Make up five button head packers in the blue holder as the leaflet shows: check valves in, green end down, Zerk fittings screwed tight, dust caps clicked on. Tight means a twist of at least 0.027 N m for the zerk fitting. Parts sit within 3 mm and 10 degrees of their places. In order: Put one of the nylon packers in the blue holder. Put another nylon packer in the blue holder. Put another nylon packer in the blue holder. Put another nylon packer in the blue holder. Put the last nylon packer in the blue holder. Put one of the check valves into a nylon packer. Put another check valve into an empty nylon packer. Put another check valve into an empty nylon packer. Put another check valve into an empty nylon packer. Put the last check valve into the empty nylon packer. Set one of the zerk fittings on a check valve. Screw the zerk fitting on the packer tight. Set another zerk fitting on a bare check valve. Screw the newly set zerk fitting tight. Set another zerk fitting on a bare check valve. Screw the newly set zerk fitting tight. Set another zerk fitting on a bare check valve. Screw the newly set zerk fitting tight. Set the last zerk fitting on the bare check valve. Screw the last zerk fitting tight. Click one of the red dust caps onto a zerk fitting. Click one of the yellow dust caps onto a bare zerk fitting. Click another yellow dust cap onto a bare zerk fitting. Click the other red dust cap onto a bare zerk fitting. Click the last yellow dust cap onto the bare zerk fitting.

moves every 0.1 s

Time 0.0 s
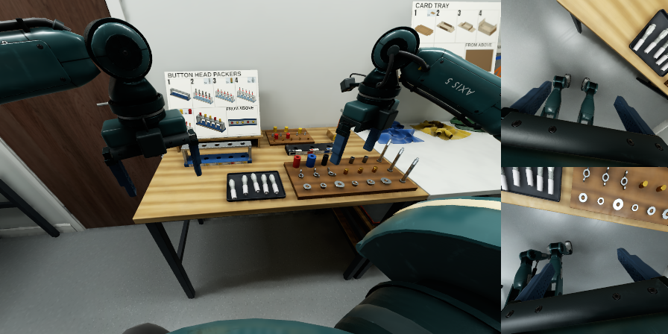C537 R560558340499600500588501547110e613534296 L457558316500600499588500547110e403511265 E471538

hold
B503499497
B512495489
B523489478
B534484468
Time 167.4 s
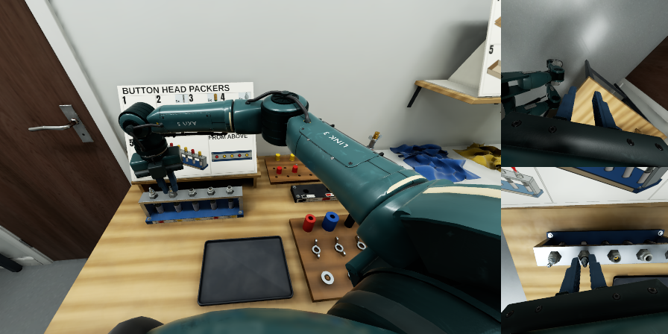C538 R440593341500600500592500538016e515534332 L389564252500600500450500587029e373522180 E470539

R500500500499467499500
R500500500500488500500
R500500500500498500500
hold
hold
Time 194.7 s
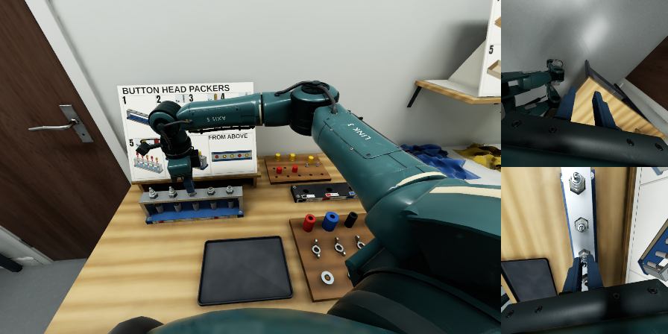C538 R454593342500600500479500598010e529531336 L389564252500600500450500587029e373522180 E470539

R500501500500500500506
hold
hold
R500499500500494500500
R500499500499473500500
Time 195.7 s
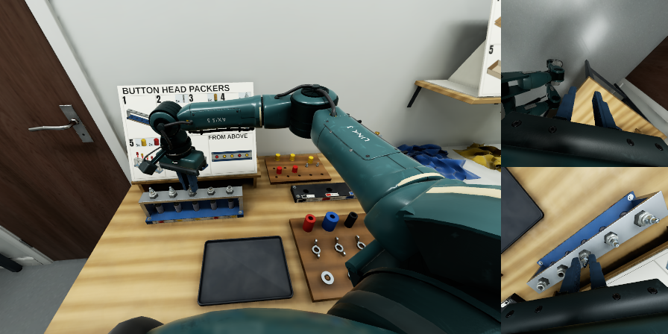C538 R454593342500600499402501522016e529533336 L389564252500600500450500587029e373522180 E470539

R500500499499442499500
R500500500499443499500
R500500500499442499500
R500500500499443500500
R500500500499443500500
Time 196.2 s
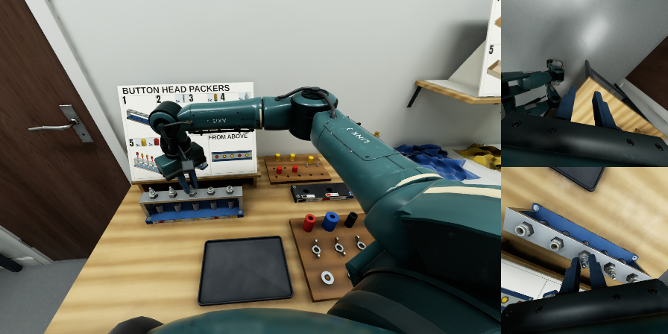C538 R455593342500600500436500423016e529534337 L389564252500600500450500587029e373522180 E470539

R500500500499443499500
R500500500499443499500
R500500500499443499500
R500500500499442499500e500498500
R500500500499442499500
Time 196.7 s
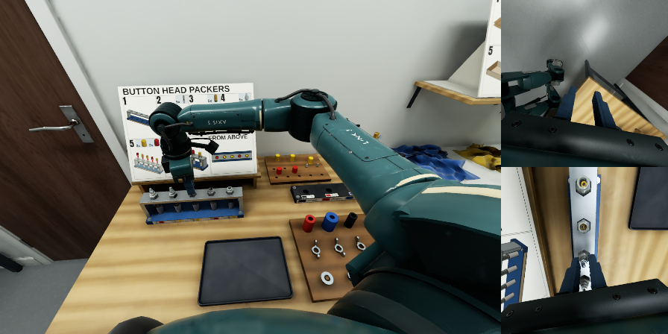C538 R454594342500600500538500408016e529535337 L389565252500600500450500587029e373523180 E470539

R500500500499443499500
R500501500499442499500
R500500500499443499500
R500500500499443499500
R500500500499442499500
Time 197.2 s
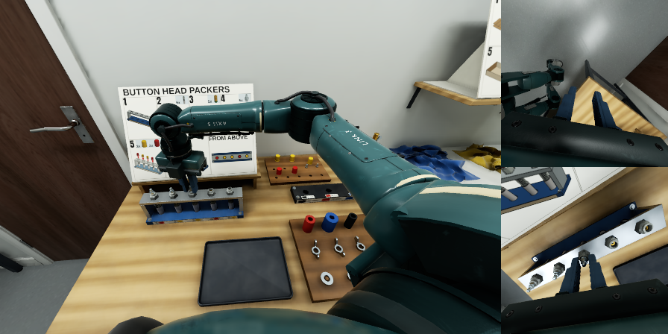C538 R454594342500600500600500492016e529536337 L389565252500600500450500587029e373523180 E470539

R500500500499443499500
R500500500499443499500
R500500500499449499490
R500500500499469499500
hold
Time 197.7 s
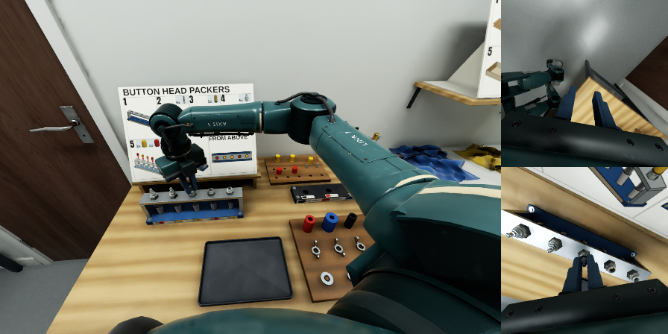C538 R455594342500600499574500567010e529536337 L389565252500600500450500587029e373523180 E470539

R500500500500499500500
hold
hold
R500500500501524501500
R500500500501548501500
R500500500501556501500
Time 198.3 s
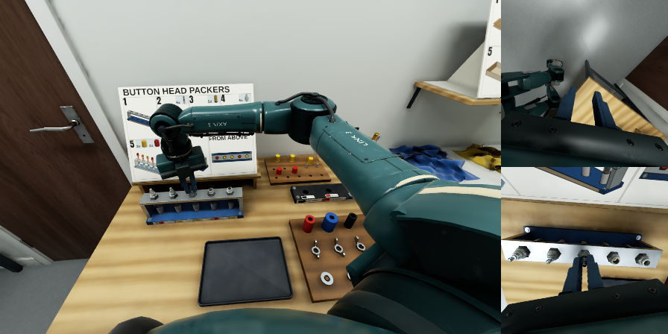C538 R454594342500600500596500527010e530537337 L389565252500600500450500587029e373523180 E470539

R500500501501557501500
R500500501501557501500
R500500501501557501500
R501500500501557501500
R501500500501558501500e500496500
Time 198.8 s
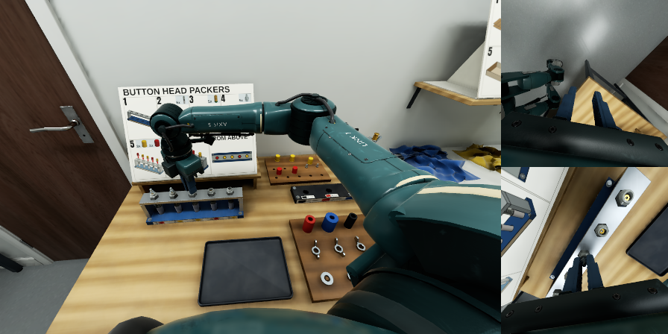C538 R454594342500600499576500435010e530537337 L389565252500600500450500587029e373523180 E470539

R501500500501558500500
R501500500501558500500
R501500500501557501500
R501500500502557501500
R501500500501557500500
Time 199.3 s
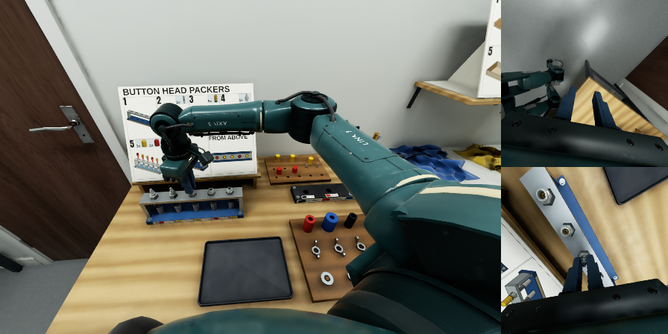C538 R454594342499600500478500403010e530536337 L389565252500600500450500587029e373523180 E470539

R501500500501558500500
R501500499501558500500
R501500499501557501500
R501500499501557501500
R501500499501558501500e499496500
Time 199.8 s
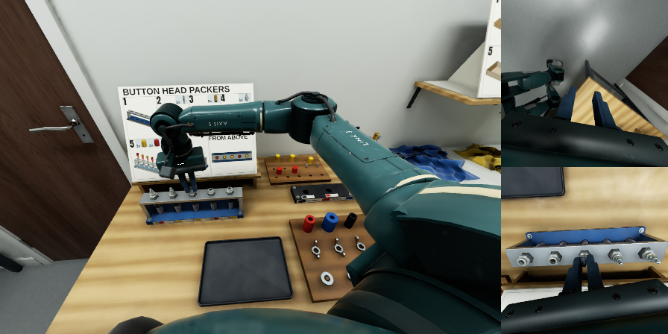C538 R454594342500600500401500486010e530536337 L389565252500600500450500587029e373523180 E470539

R500500499501557500500
R500500499501557500500
R500500499501558501500
R500500499501557501500
R500500499501557501500
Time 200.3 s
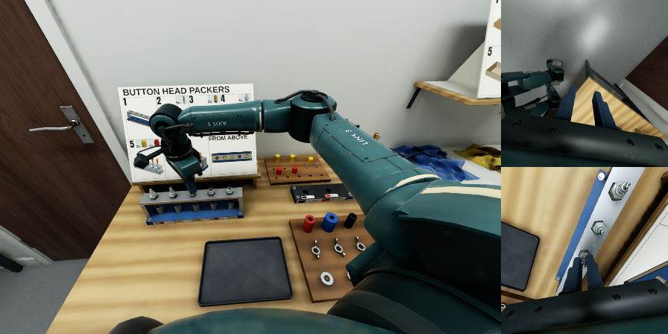C538 R455594342501600500442500581010e529535337 L389565252500600500450500587029e373523180 E470539

R500500499501553501500
R500500500500534501500
R499500500500512501515
R499500500500502500506
R500500500
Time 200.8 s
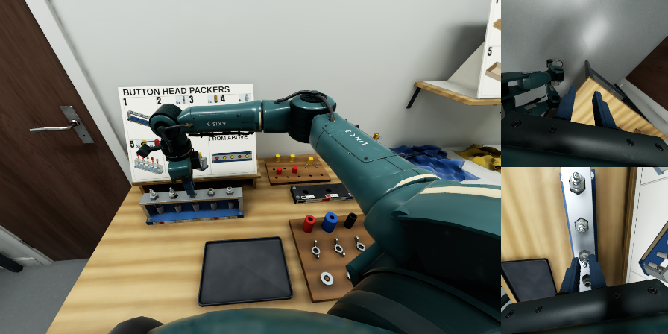C538 R454594342501600500479500598016e529536337 L389565252500600500450500587029e373523180 E470539

hold
R501500500500495500500
R500500500500475500500
R500500500499454500500
R500500500499444499500
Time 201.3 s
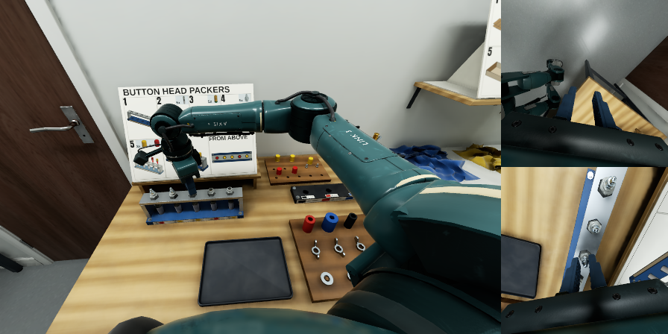C538 R455594342500600500437500578016e530536337 L389565252500600500450500587029e373523180 E470539

R500500500499443499500
R500500500499443499500
R500500500499442499500
R500500500499443499500
R500500500499443499500
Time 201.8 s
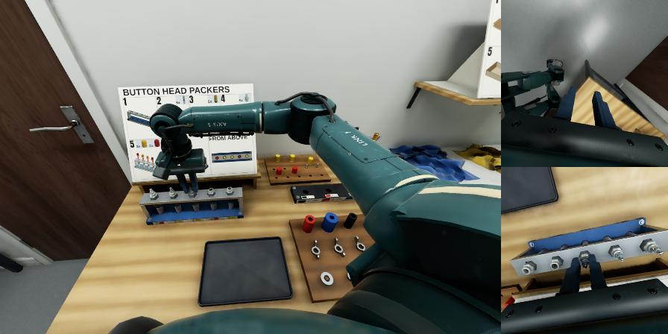C538 R455594342500600499402500480016e529536337 L389565252500600500450500587029e373523180 E470539

R500500500499443499500e500498500
R499500500499443499500
R499500500499443500500
R500500500499443499500
R501500500499443499500
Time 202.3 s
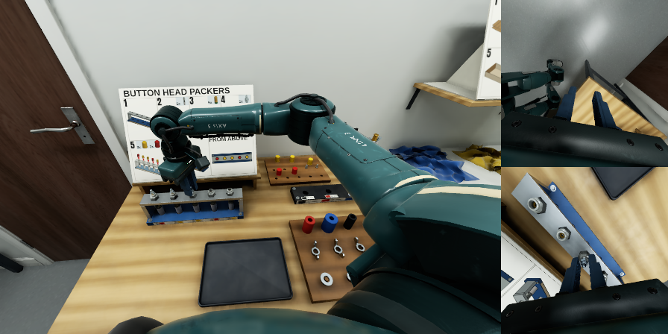C538 R454595342501600500472500404016e529537337 L389566252500600500450500587029e373523180 E470539

R500500500499443499500
R500500500499443499500
R500500500499442499500
R500500500499443499500
R500500500499443499500
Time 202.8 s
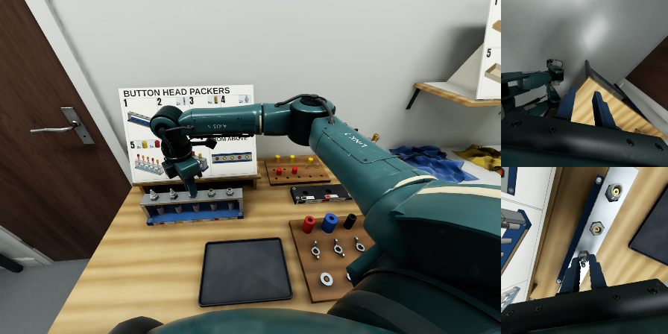C538 R454595342500600500572500431016e529537337 L389566252500600500450500587029e373523180 E470539

R500500500499443499500
R500500500499443499500
R500500500499443499500
R500500500499442499500
R500500500499443499500
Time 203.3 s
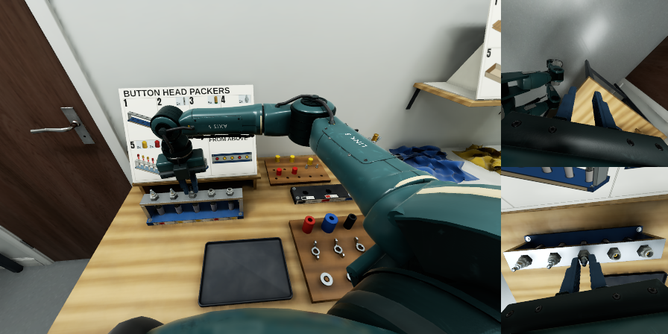C538 R454595342500600500595500533016e530538337 L389566252500600500450500587029e373523180 E470539

R500500500499446499490
R500500500499467499500
R500500501500489499500
hold
hold
R500500500500500500500
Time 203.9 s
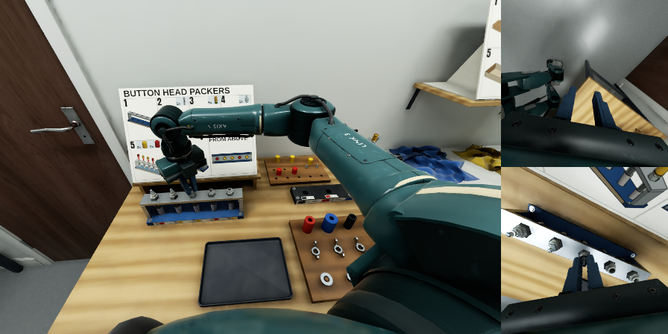C538 R454595342500600500574500567010e529538337 L389566252500600500450500587029e373523180 E470539

hold
hold
R500500500501524500500
R500500500501549501500
R500501500501556501500
R500501500501557501500e500497500 Le501500500
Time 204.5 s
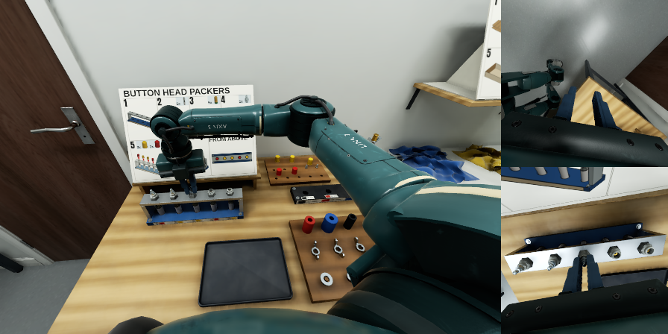C538 R454595342500600500600500506010e529538337 L389566252500600500450500587029e373523180 E470539

R500500500501558501500
R501500500501558501500
R501500501501558501500
R501501501501558501500
R501501500501558500500
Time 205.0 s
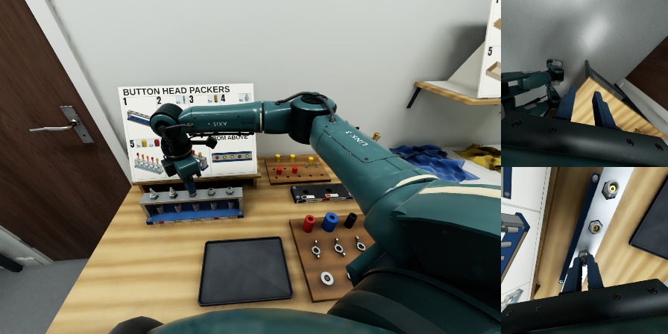C538 R454594342500600500551500414010e530536337 L389565252500600500450500587029e373522180 E470539

R501501500501558500500
R501501500501557501500
R501501500501558501500
R501501500501557500500
R501501500501557500500e499497500
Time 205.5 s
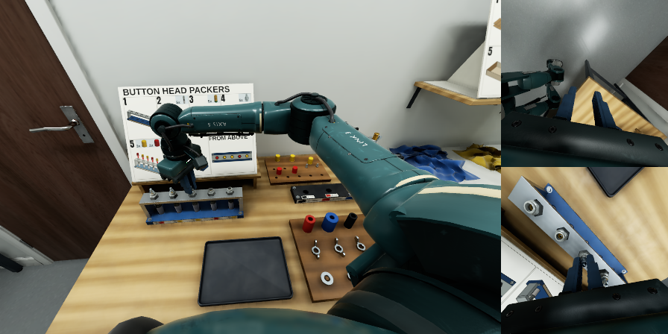C538 R454594342500600500457500410010e529537337 L389565252500600500450500587029e373522180 E470539

R501501499501558501500 Le499503500
R501501499501557501500e500498500
R501501499501557500500
R501501499501558500500
R501501499501557501500
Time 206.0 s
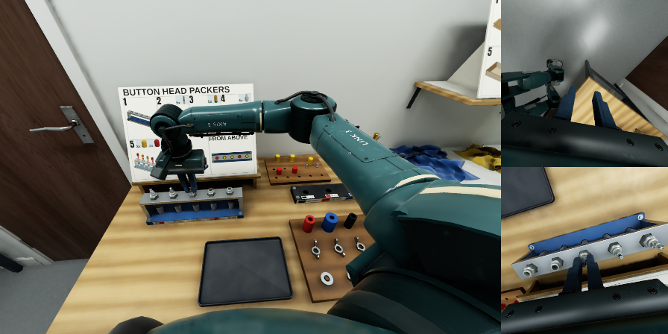C538 R454594342500600500400500508010e529536337 L389565252500600500450500587029e373523180 E470539

R500501499500557501500
R500501499500557501500
R500501499501557501500
R500501499501557501500e500498500
R500501499500553501500
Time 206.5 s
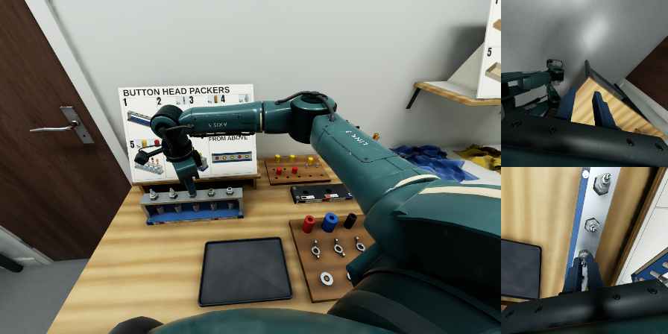C538 R455595342500600500461500592010e530536337 L389566252500600500450500587029e373523180 E470539

R500501500500534500500
R499500500500511500514
R500500500500502500506
hold
R500500500
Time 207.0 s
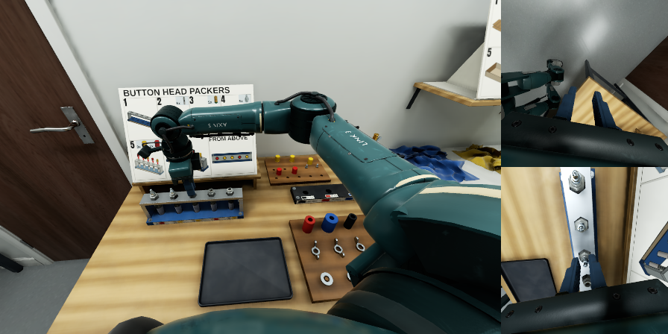C538 R455595342500600500480501598016e529536337 L389566252500600500450500587029e373523180 E470539

R500500500500495500500
R499500500500475500500
R500500500499454499500
R500500500499445499500
R500500500499442499500
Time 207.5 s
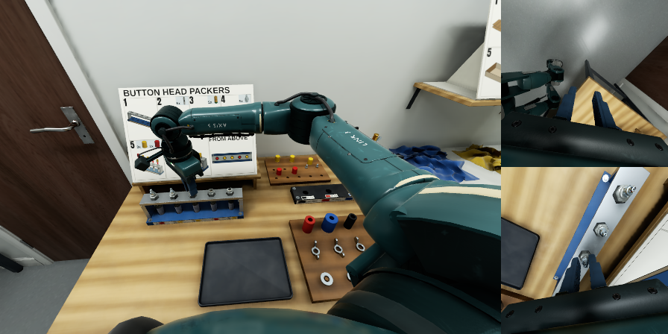C538 R454595342500600500422500562016e529536337 L389566252500600500450500587029e373523180 E470539

R500500500499442499500
R500500500499443499500
R500500500499442499500
R500500500499443499500
R500500500499443499500
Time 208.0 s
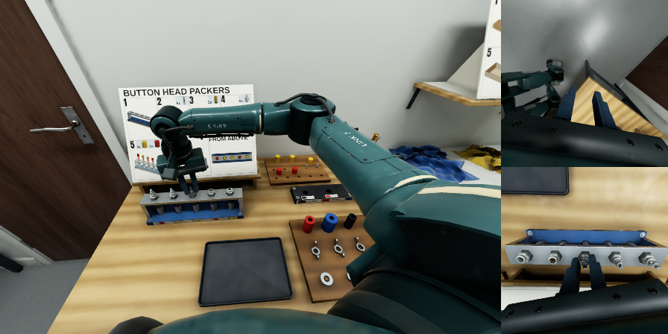C538 R455595342501600500409500459016e529537337 L389566252500600500450500587029e373523180 E470539

R500500500499443499500
R500500500499443499500
R500500500499442499500
R500500500499442499500
R500500500499443499500
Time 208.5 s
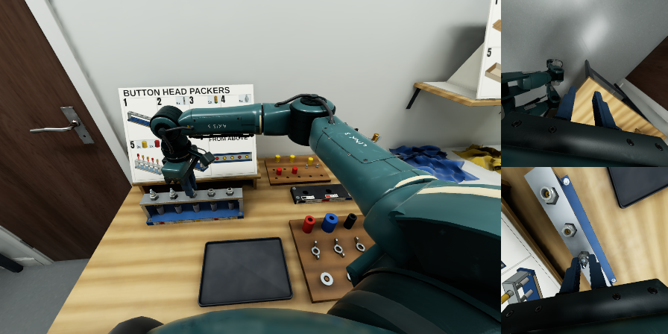C538 R455595342501600500494500400016e529537337 L389566252500600500450500587029e373523180 E470539

R500500500498443499500
R500500500498443499500
R500500500499443499500
R500500500499443499500
R500500500499443499500
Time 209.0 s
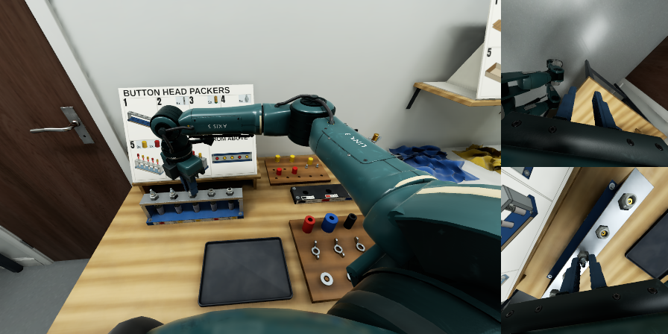C538 R455595342500600500586499448016e529538337 L389566252500600500450500587029e373523180 E470539

R500500500499443499500
R500500500499443499500
R500500500499442499500
R500500500499442499500
R500500500499446499490
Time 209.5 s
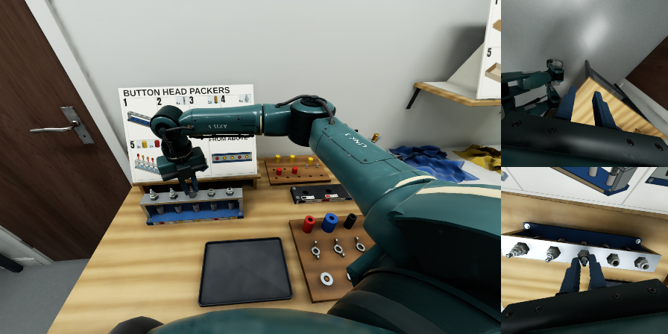C538 R455595342500600500586500551016e530538337 L389566252500600500450500587029e373523180 E470539

R500500500499467499500
hold
R500500500500498500500
hold
hold
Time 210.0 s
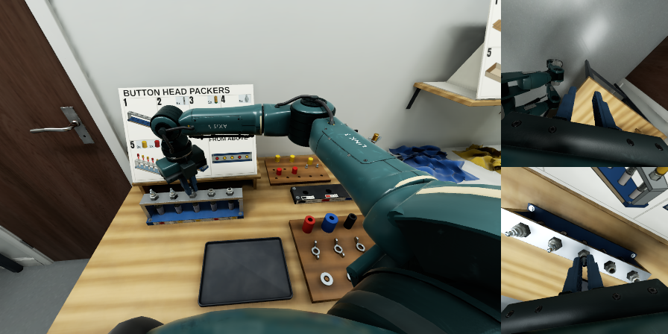C538 R455595342500600500574500567010e529538337 L389566252500600500450500587029e373523180 E470539

R500500500501525500500
R500501500501549501500e500497500 Le500501500
R500501500501556501500
R500501501501558501500
R500500501501557501500
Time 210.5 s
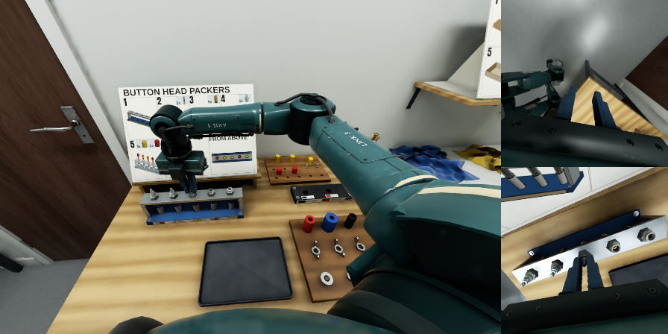C538 R454595342500600500599500483010e529537337 L389565252500600500450500587029e373523180 E470539

R501501501501558501500
R501501501501558501500
R501501500501557501500
R501501500501557500500
R501501500501557500500e499497500 Le500501500
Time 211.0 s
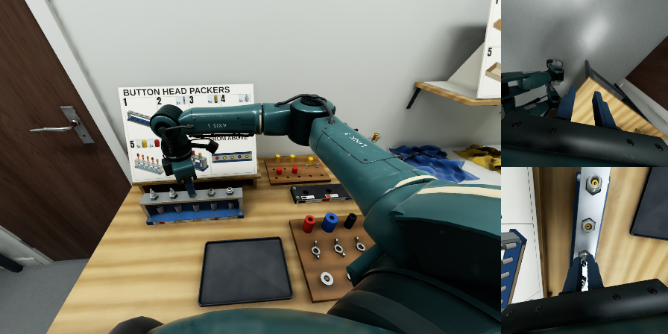C538 R454595342500600499530499405010e529537337 L389565252500600500450500587029e373523180 E470539

R501501500501558500500
R501501500502557501500
R501501500502557501500
R501501499501557501500
R501501499500557500500
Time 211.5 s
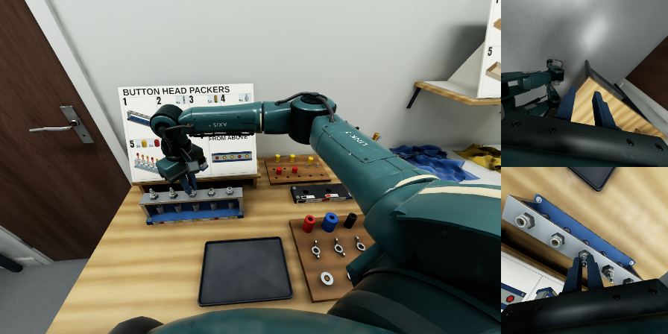C538 R454595342500600500429500429010e529536337 L389565252500600500450500587029e373523180 E470539

R501501499500557500500
R501501499501557501500
R501501499501557501500e500496500
R501501499501558500500
R500501499501558500500
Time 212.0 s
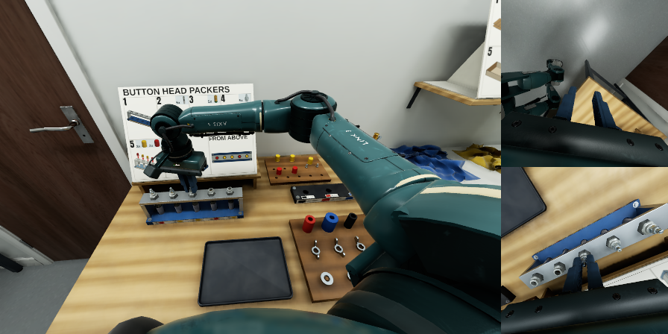C538 R454595342500600500405500530010e529535337 L389565252500600500450500587029e373523180 E470539

R500501498501558501500
R500501499501557501500
R500501499500557501500
R500501499500554501500
R500501499501534501500
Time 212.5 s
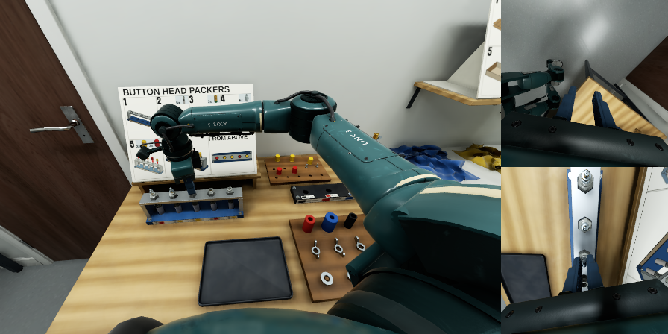C538 R455595342500600500475500597010e529536337 L389565252500600500450500587029e373523180 E470539

R500501499500512500514
R499501499500502500506
hold
R500500500500499500500
R500500500500495500500
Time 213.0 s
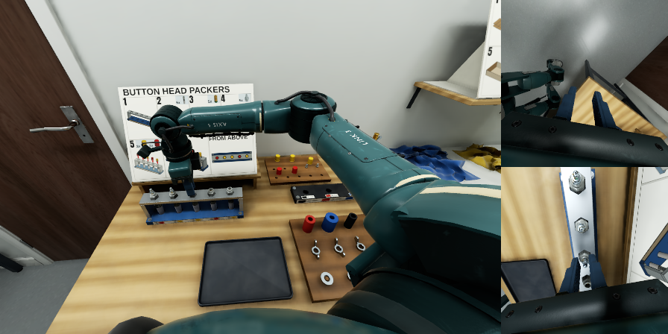C538 R454595342500600500479500598017e529536337 L389565252500600500450500587029e373523180 E470539

R500500500499477500500
R500500500499456499500
R500500500499447499500
R500500500499445499500
R501500501499445499500
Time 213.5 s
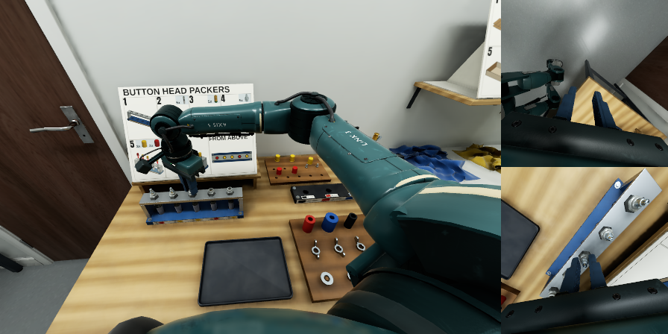C538 R454595342500600500412500548016e529536337 L389565252500600500450500587029e373523180 E470539

R500500501499445499500
R500500500499444499500
R500500499499444499500
R500500500499445499500
R500500500499445499500
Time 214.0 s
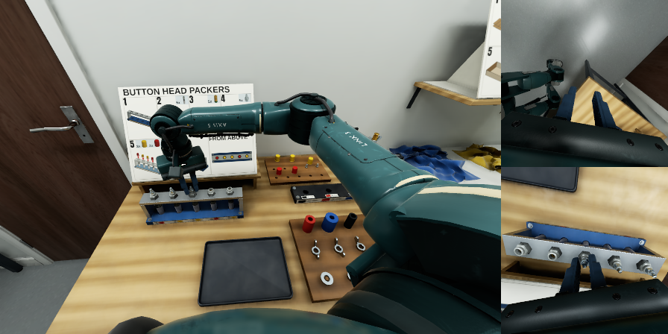C538 R455595342501600499410500457016e529537337 L389565252500600500450500587029e373523180 E470539

R500500500499445500500
R500500500499445500500
R500500500499444499500
R500501500499445499500e499498500
R499500500499445499500
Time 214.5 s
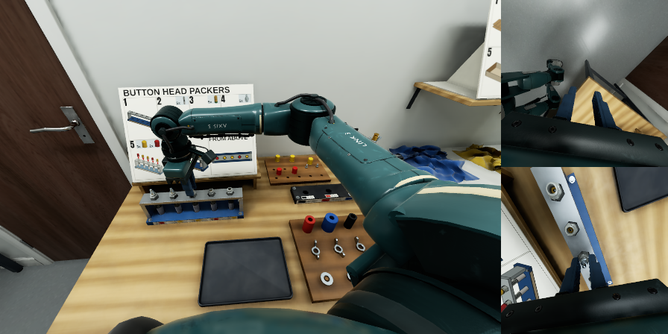C538 R454596342500600500502500400016e529537337 L389566252500600500450500587029e373523180 E470539

R500500500499445499500
R500501500499444499500
R500500500499445499500
R500500500499446499500
R500500500499449499490
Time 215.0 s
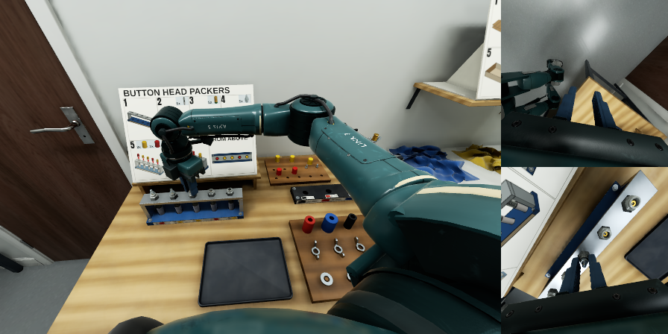C538 R454596342500600500588500452016e529538337 L389566252500600500450500587029e373523180 E470539

R500500500499467500500
hold
R500501500500499500500
hold
hold
R501501500500523500500
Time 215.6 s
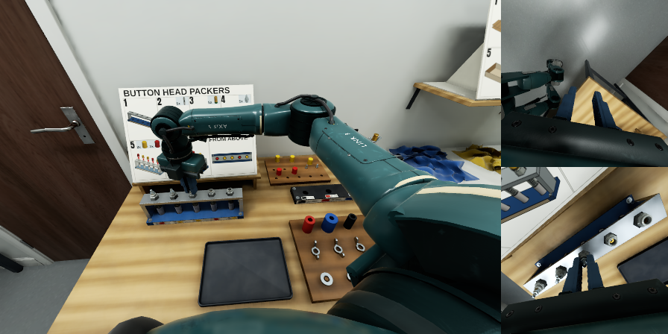C538 R454595342500600500594500465010e529538337 L389566252500600500450500587029e373523180 E470539

R501501500501546500500
R500501500501554501500
R500501500501555501500
R500501500501554501500e500497500 Le501500500
R500501500501555501500
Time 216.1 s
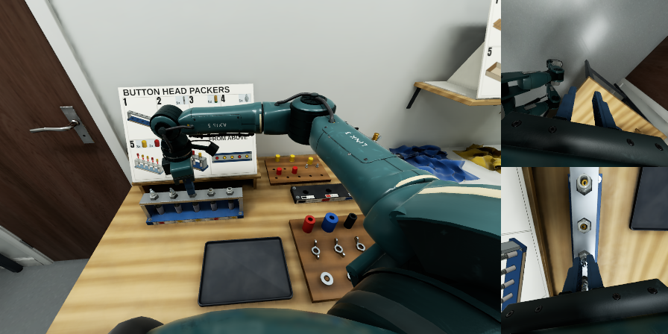C538 R454594342500600500519500402010e529536337 L389565252500600500450500587029e373522180 E470539

R501501500501555501500
R501501500501554501500
R501501500501554501500
R501501500501555500500
R500501500501554500500
